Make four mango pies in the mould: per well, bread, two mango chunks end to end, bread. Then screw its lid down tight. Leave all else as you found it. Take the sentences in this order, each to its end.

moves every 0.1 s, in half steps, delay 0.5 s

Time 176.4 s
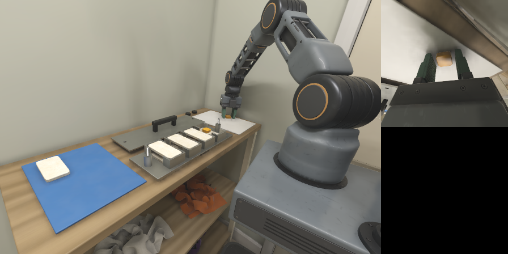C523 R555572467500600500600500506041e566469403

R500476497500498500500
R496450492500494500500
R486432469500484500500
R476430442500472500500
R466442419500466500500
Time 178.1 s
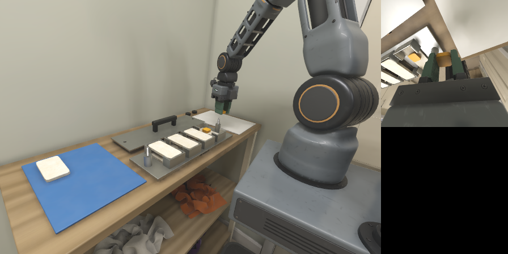C523 R535554421500600501580499560027e563444367

R499508494499498502500
hold
hold
R500514500
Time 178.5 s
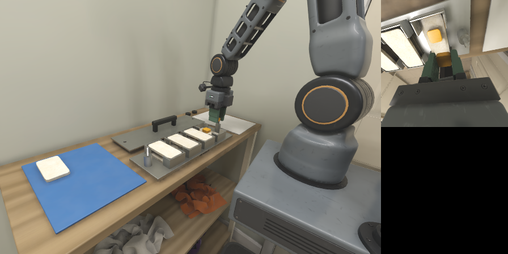C523 R529557405501600500566499575027e561443362

R500530497
R498538499
R500534500
R500526500
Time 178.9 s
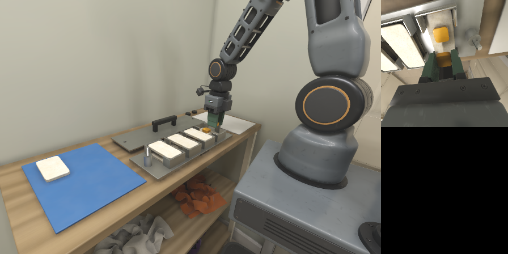C523 R528559403500600500565500576027e561443363

R500518500500500500504
R500510500
hold
hold
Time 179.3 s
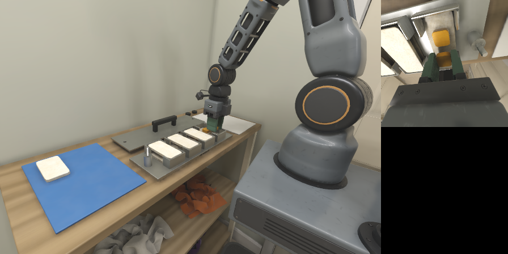C523 R528565403500600500565500576027e557446367

R500500500
hold
hold
hold
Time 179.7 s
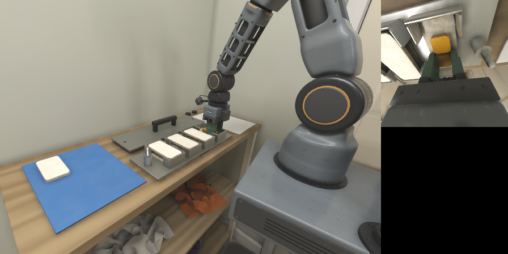C523 R528568403500600500565500576030e556447369

hold
R500476500
R498448499
R490422493
R475414486500500500530
R444434468
R419466452498498499500
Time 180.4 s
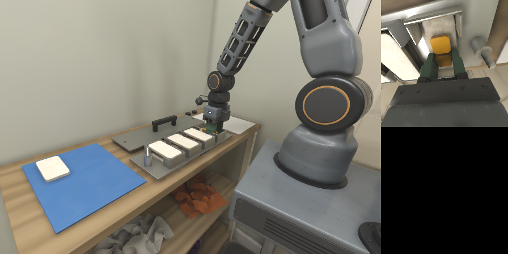C523 R528568403500600500565500576031e557446368

R403490442
R400500440
R400502440
R400502440499498502500
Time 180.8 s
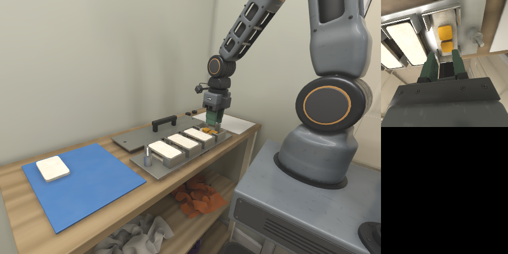C523 R524552401499600501565500576031e563441357

R400502440
R401504438
R400504440500498500500
R400504440
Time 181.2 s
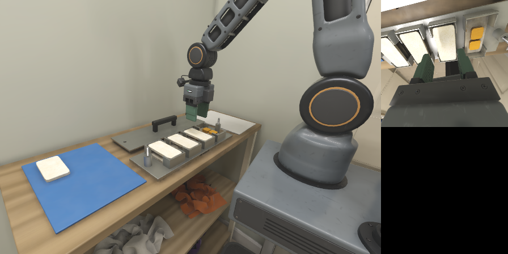C523 R505549390500600500564500577059e555443356

R400502440
R402502441497498500500
R402504441
R400504440
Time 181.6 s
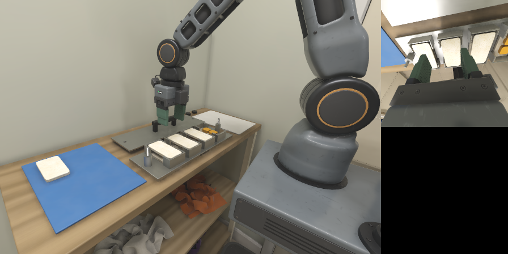C523 R484549377500600500563500577061e544447354

R403504439
R403506440499498502500
R403510442
R403516442502498501500
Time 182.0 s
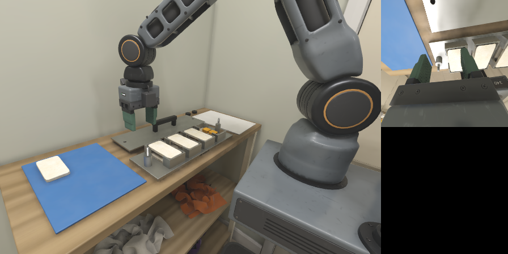C523 R464549365501600500562500578061e530455351

R410526447502498501500
R419534452
R441536466499498502500
R464534478
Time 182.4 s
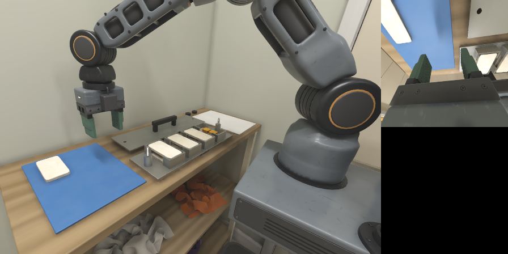C523 R443550353500600500561500579061e517467346

R484520491
R494508498
hold
hold
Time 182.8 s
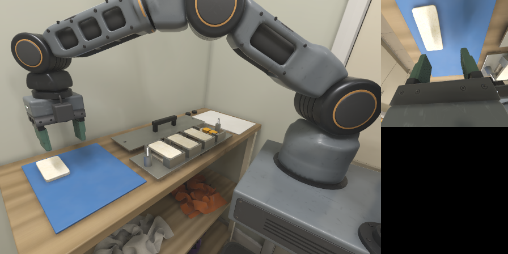C523 R425555342501600500561499580061e505487342

R491518508500504500500
R485538514500510500500
R485554514500510500500
R490552510500508500500
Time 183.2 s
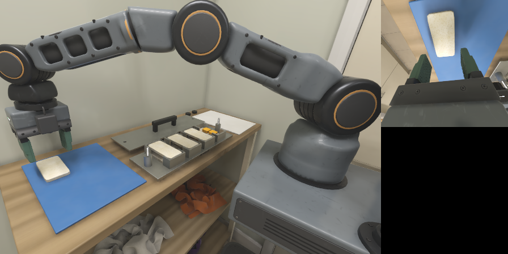C523 R421558340500600500560500580061e504491341

R496542505
R499530502
R500516500
hold
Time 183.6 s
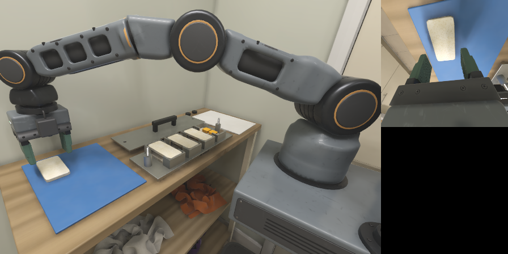C523 R419564342500600500564500577061e502498342

hold
R500500500500500500483
hold
hold
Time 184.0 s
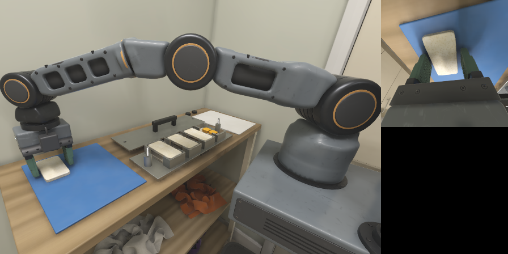C523 R418572343500600500565500576061e501503343

hold
hold
hold
hold
hold
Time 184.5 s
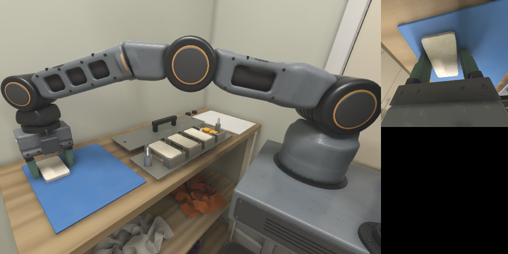C523 R418572343500600500565500576058e500503343

R503478502
R511454508
R535444524
R563452540
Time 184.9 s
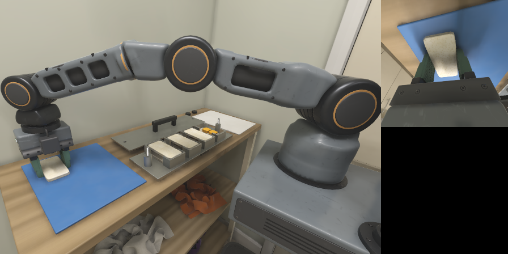C523 R418572343500600500565500576045e500503343

R583464550
R594476555
R598488559
R598494559
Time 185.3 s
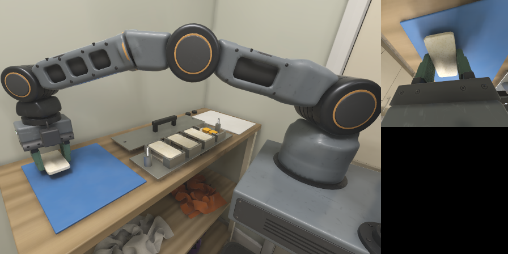C523 R422565345500600500565500576044e503493343

R598498559
R598500559
R599500562
R599500562
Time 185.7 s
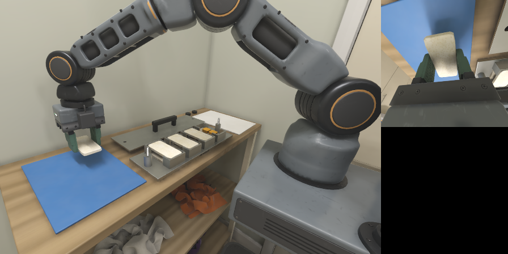C523 R440559356500600500565500576044e515471349

R598500559
R598500559
R598500559
R597500561
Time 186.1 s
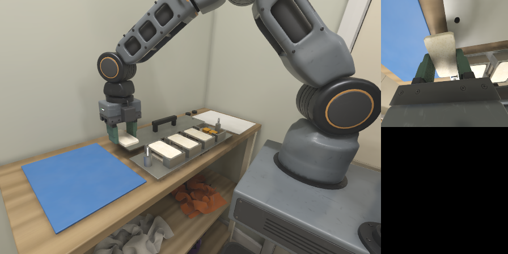C523 R461559369500600500565500576044e527459354

R597498561
R599498562
R599500562
R599500562
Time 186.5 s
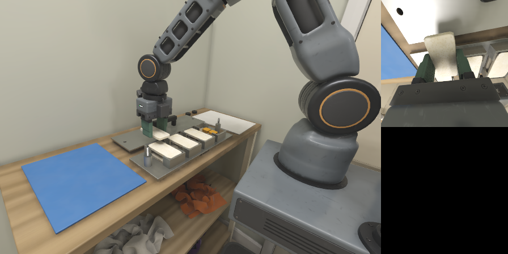C523 R482559381500600500565500576044e538451358

R596500559
R591500556
R571500546
R550500533
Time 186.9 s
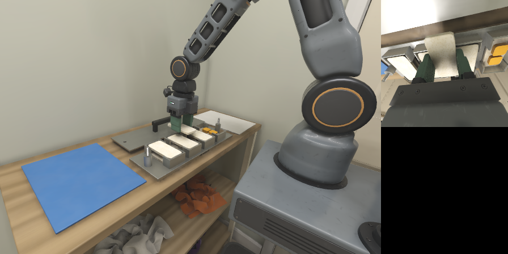C523 R503559393500600500565501576044e549447362

R528500519
hold
hold
hold
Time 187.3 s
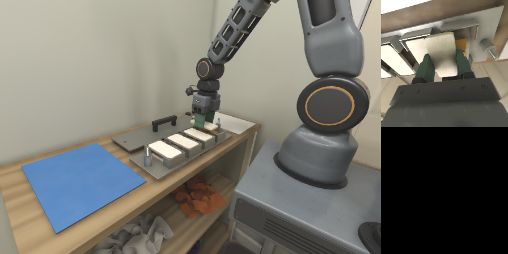C523 R521559404500600500565501576044e557445364

hold
R499516502500498500500
R499530502
R499532502
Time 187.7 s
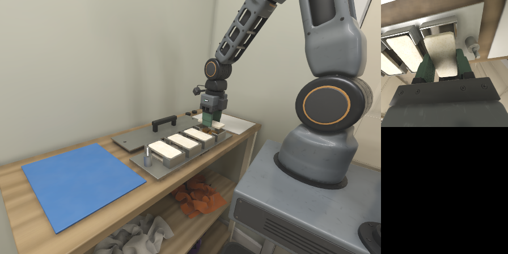C523 R525559406500600500565500576044e559444365

R500524500502500501512
R500514500
R500506500
hold
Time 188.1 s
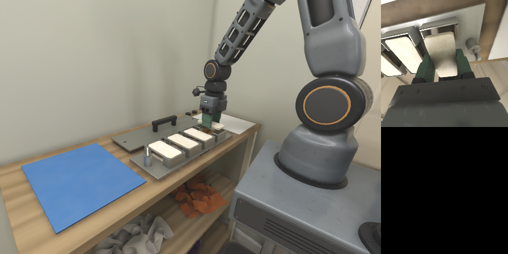C523 R524562406500600500565500576044e557446367

hold
hold
hold
hold
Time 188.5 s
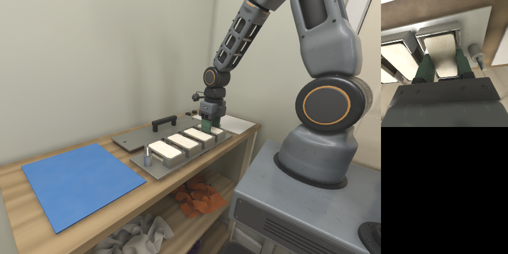C523 R524566406500600500565500576046e555447369

R500474500
R496450502500496500500
R476442505500474500500
R452450507498450499492
R436466509500432500500
R427480510500424500500
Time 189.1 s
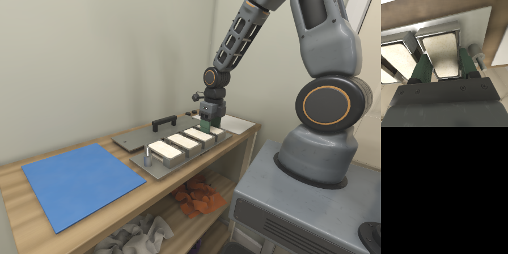C523 R524565406500600500565500576056e556446368

R424490511500420500500
R423494512500420500500
R423496512500420500500
R423498512500420500500
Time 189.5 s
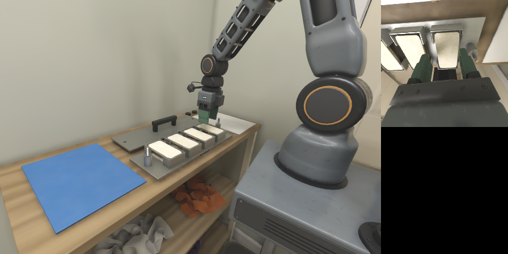C523 R518554408500600500544500590056e557445364

R423500512502420501500
R426500512500422503500
R437500510499432502500
R452500507500448500500
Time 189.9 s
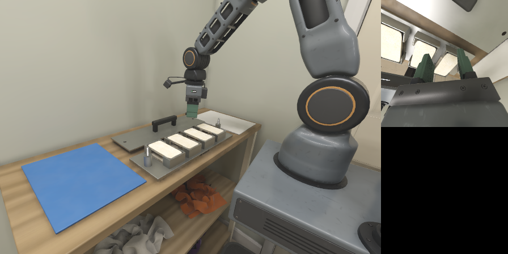C523 R502552410500600500488500599048e549449368

R475500504502472501500
R492500501
hold
R500500500500500500500
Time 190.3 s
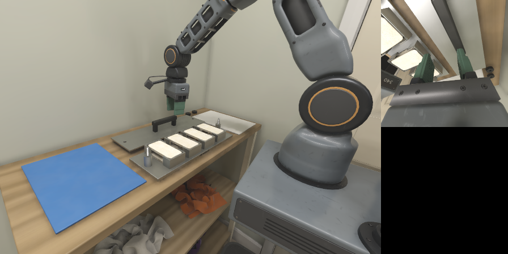C523 R486551413500600500436500577048e540455371

R500502500
R497520498
R492540497500502500500
R494554495
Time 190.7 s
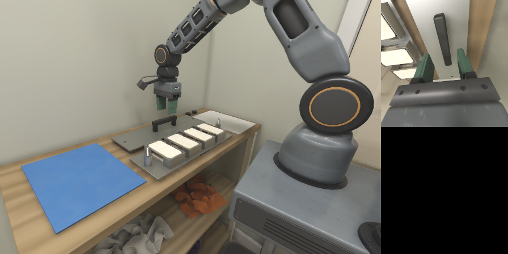C523 R481551413500600500423500564048e538456371

R497554498
R498544499
R500530500
R500516500
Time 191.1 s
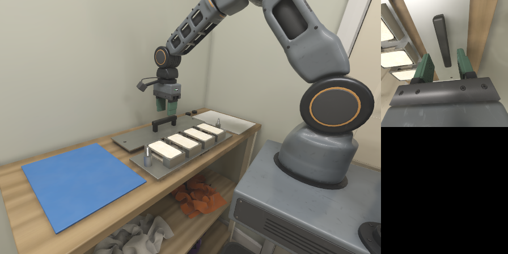C523 R481556413500600500423500564048e536458372

hold
R500500500
R500498500500500500460
R500500500500500500460
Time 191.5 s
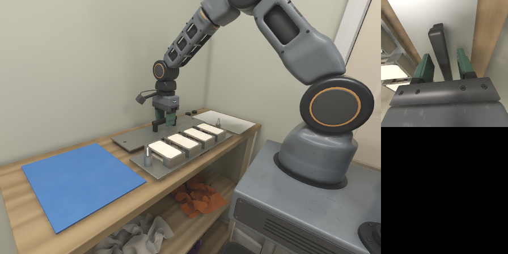C523 R480565413500600500424500564048e533462375

R500502500500500500460
R500502500500500500460
R500500500500500500465
hold
hold
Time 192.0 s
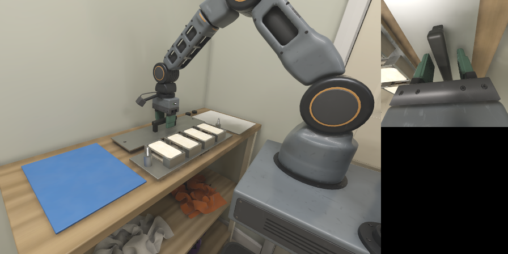C523 R480565413500600500424500564044e532462375

hold
hold
hold
R500484500
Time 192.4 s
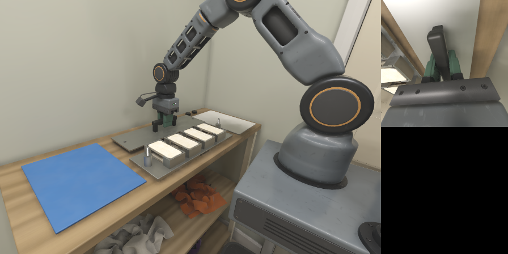C523 R480566413500600500424500564020e532462375

R501466498
R506440492
R516424482
R531426466
R544440451
R556460439
R560472437
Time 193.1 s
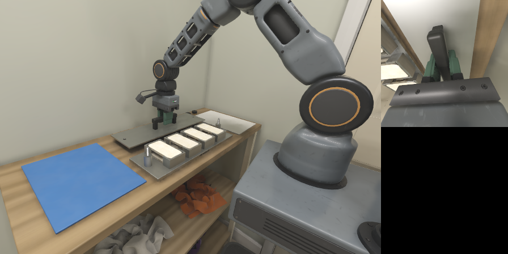C523 R481560412500600500424500565020e535459373

R561484436
R558492436
R552502441
R542508454
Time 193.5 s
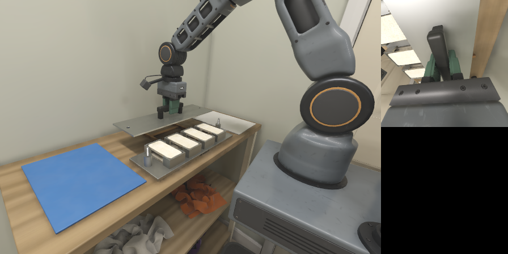C523 R489548403500600500424500565020e545449364

R528510469
R519510482
R509506492
hold
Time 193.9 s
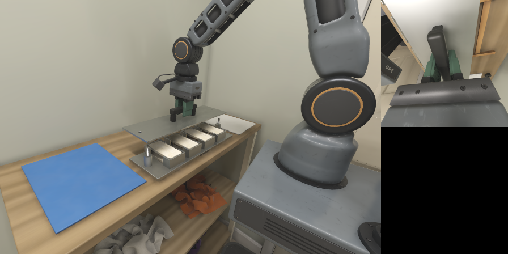C523 R501547389500600500424500565020e556443356

hold
hold
R500498500
R501502498
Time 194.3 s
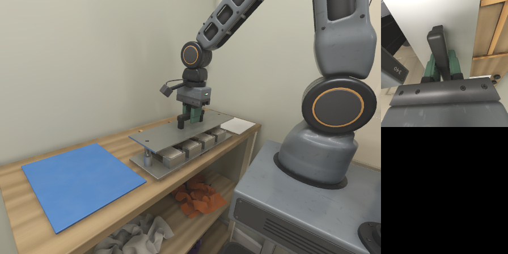C523 R506550385500600500424500565020e558442354

R501506498
R500508500
R500508500
R500508500
R501508498
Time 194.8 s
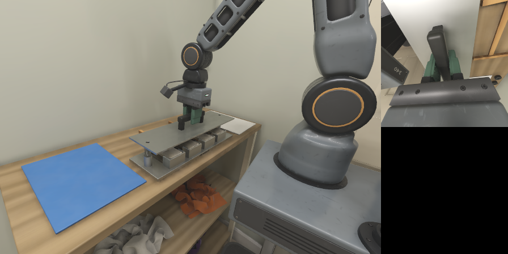C523 R506550385500600500424500564020e558442354

R500508500
R500508500
R500508500
R501508498
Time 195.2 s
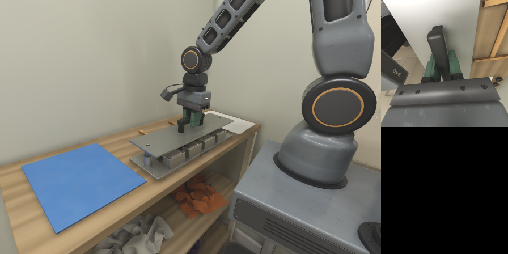C523 R506553385500600500424500564020e556443355

R501508498
R502508501
R502508501
R500506500
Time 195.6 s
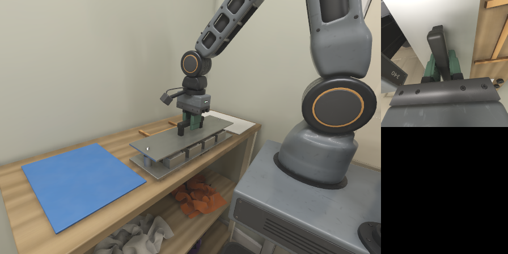C523 R506556385500600500424500564020e554443356

hold
hold
R500496500
hold
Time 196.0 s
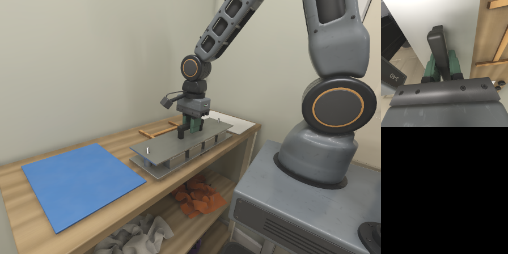C523 R506558385500600500424500564020e553444357

hold
hold
R500500500500500500524
hold
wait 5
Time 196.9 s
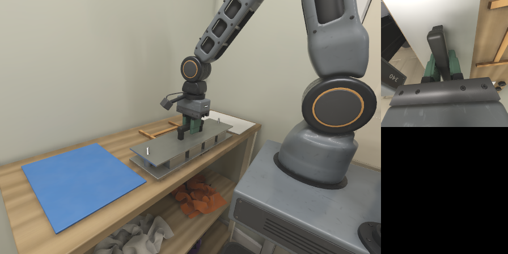C523 R506558385500600500424500564020e552444357

hold
R500494500
R500476500
R500450500
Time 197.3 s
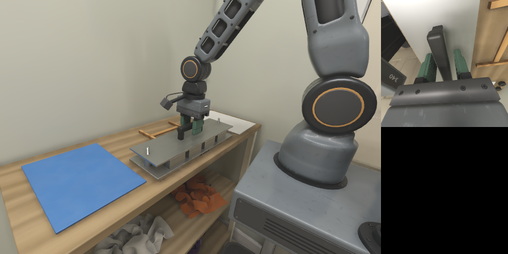C523 R506558385500600500424500564044e552444357

R500422500
R499410512500506500500
R499424544500522500500
R501450578498540499500
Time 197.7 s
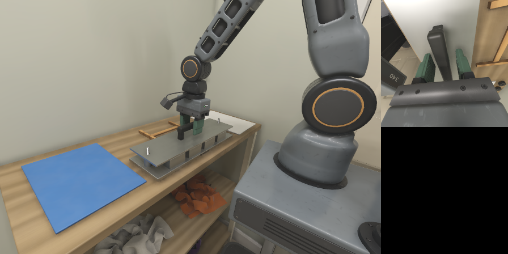C523 R506556385500600500424500564044e554444356

R500474600498550499500
R499486607500552500500
R499494607500552500500
R501498608501552498500
